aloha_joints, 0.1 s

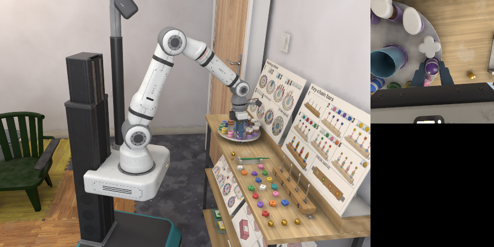R joints -27 15 113 -1 45 11, 511 236 57, 10 3 -99, 30 -95 0, 27. Torso joints 290. Base. Camera 473 -1038 655, -16 90 -41, 98 18 2
[-0.477, 0.265, 1.969, -0.020, 0.778, 0.188, 0.25, 0.290, 0.000, 0.000, 0.000]

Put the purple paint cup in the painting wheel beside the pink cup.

[-0.478, 0.276, 1.974, -0.020, 0.762, 0.189, 0.22, 0.290, 0.000, 0.000, 0.000]
